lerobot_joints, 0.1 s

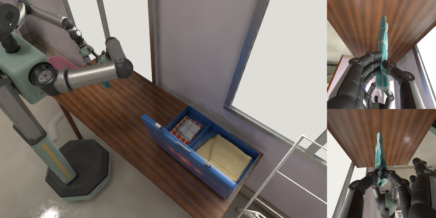R joints 102 47 -109 115 -49 15 -19, 484 -80 303, -2 50 -87, -100 -2 1, 0, tips 0 -10 146, 23 78 145, 0 7 148, -23 77 145. L joints 93 42 -108 115 -39 5 -15, 477 14 265, 4 -59 -80, 100 5 1, 0, tips 0 10 145, 23 -8 147, 0 -8 147, -23 -8 147. Torso joints 854. Base. Camera -194 -1165 1452, 46 39 -80, 64 -76 0
{"right_j1.pos": 102.4, "right_j2.pos": 46.5, "right_j3.pos": -109.0, "right_j4.pos": 114.9, "right_j5.pos": -49.3, "right_j6.pos": 14.8, "right_j7.pos": -19.1, "right_grip.pos": 0, "right_thumb_x.pos": 0.0, "right_thumb_y.pos": -10.2, "right_thumb_z.pos": 146.2, "right_index_x.pos": 23.0, "right_index_y.pos": 78.1, "right_index_z.pos": 145.1, "right_middle_x.pos": 0.0, "right_middle_y.pos": 6.8, "right_middle_z.pos": 148.4, "right_ring_x.pos": -23.0, "right_ring_y.pos": 77.4, "right_ring_z.pos": 145.1, "left_j1.pos": 93.1, "left_j2.pos": 42.1, "left_j3.pos": -108.2, "left_j4.pos": 115.1, "left_j5.pos": -39.1, "left_j6.pos": 4.6, "left_j7.pos": -15.3, "left_grip.pos": 0, "left_thumb_x.pos": 0.0, "left_thumb_y.pos": 10.1, "left_thumb_z.pos": 145.1, "left_index_x.pos": 23.0, "left_index_y.pos": -7.9, "left_index_z.pos": 146.5, "left_middle_x.pos": 0.0, "left_middle_y.pos": -7.9, "left_middle_z.pos": 146.9, "left_ring_x.pos": -23.0, "left_ring_y.pos": -8.1, "left_ring_z.pos": 146.7, "t1.pos": 854.5, "forward.pos": 0.0, "left.pos": 0.0, "turn_left.pos": 0.0}

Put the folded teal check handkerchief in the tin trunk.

{"right_j1.pos": 102.4, "right_j2.pos": 46.5, "right_j3.pos": -109.0, "right_j4.pos": 114.9, "right_j5.pos": -49.4, "right_j6.pos": 14.8, "right_j7.pos": -19.1, "right_grip.pos": 0, "right_thumb_x.pos": 0.0, "right_thumb_y.pos": 6.5, "right_thumb_z.pos": 138.3, "right_index_x.pos": 23.0, "right_index_y.pos": 77.7, "right_index_z.pos": 145.3, "right_middle_x.pos": 0.0, "right_middle_y.pos": -19.0, "right_middle_z.pos": 134.6, "right_ring_x.pos": -23.0, "right_ring_y.pos": 77.5, "right_ring_z.pos": 145.0, "left_j1.pos": 93.1, "left_j2.pos": 42.1, "left_j3.pos": -108.2, "left_j4.pos": 115.1, "left_j5.pos": -39.1, "left_j6.pos": 4.6, "left_j7.pos": -15.3, "left_grip.pos": 13, "left_thumb_x.pos": 0.0, "left_thumb_y.pos": 20.1, "left_thumb_z.pos": 145.1, "left_index_x.pos": 23.0, "left_index_y.pos": -16.9, "left_index_z.pos": 146.5, "left_middle_x.pos": 0.0, "left_middle_y.pos": -18.9, "left_middle_z.pos": 145.9, "left_ring_x.pos": -23.0, "left_ring_y.pos": -16.1, "left_ring_z.pos": 146.7, "t1.pos": 854.5, "forward.pos": 0.0, "left.pos": -0.2, "turn_left.pos": 0.0}
